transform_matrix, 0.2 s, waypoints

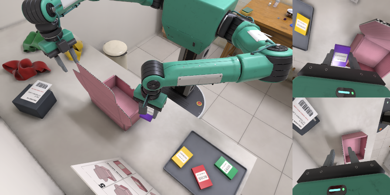R 754 -168 225, -7 21 -97, -100 4 8, 44. L 669 164 124, -1 1 -100, 20 -98 -1, 48. Base. Camera 1008 375 737, -51 -34 -79, -63 78 6
right matrix: -0.057 -0.996 -0.073 0.754 -0.976 0.040 0.213 -0.168 -0.209 0.084 -0.974 0.225; gripper: 0.044
left matrix: 0.979 0.204 -0.007 0.669 0.204 -0.979 0.006 0.164 -0.006 -0.007 -1.000 0.124; gripper: 0.048
base: 0.000 0.000 0.000

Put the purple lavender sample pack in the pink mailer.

right matrix: -0.057 -0.996 -0.074 0.753 -0.976 0.040 0.212 -0.167 -0.208 0.084 -0.975 0.224
left matrix: 0.997 0.072 -0.005 0.670 0.072 -0.997 0.004 0.057 -0.005 -0.005 -1.000 0.123; gripper: 0.044
